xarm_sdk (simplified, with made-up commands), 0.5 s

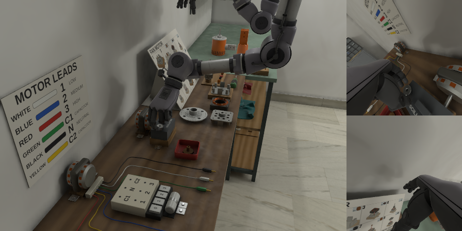R 462 -203 391, 13 1 -99, 73 -67 9, 96, tips 15 -12 123, 26 105 124, 5 106 125, -16 106 122, -40 102 103. L 417 347 87, 0 -1 -100, -35 -94 1, 29, tips 15 -25 124, 22 -69 125, 5 -69 125, -11 -40 66, -27 -38 59. Base. Camera 126 1180 619, 24 -84 -49, -96 -28 0
right.set_servo_cartesian([462.2, -202.7, 390.5, 174.7, -5.3, 47.9])
right.set_gripper_position(850)
right.move_thumb(15.0, -12.0, 123.1)
right.move_index(25.9, 105.4, 124.4)
right.move_middle(5.0, 106.3, 125.3)
right.move_ring(-16.1, 106.2, 121.7)
right.move_little(-39.7, 102.0, 103.2)
left.set_servo_cartesian([416.7, 347.0, 86.7, 179.4, 0.0, -20.6])
left.set_gripper_position(253)
left.move_thumb(14.9, -25.3, 124.0)
left.move_index(22.5, -69.1, 124.8)
left.move_middle(5.0, -68.6, 125.3)
left.move_ring(-11.3, -40.3, 65.8)
left.move_little(-27.0, -37.6, 59.3)
base.move(0.0, 0.0, 0.0)

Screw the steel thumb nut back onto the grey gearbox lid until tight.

right.set_servo_cartesian([462.7, -202.5, 390.5, 174.7, -5.4, 47.9])
left.set_servo_cartesian([418.3, 348.0, 85.4, 180.0, 0.0, 43.1])
left.set_gripper_position(249)
left.move_thumb(15.0, -25.4, 124.0)
left.move_ring(-11.4, -40.4, 65.9)
left.move_little(-27.1, -37.6, 59.4)
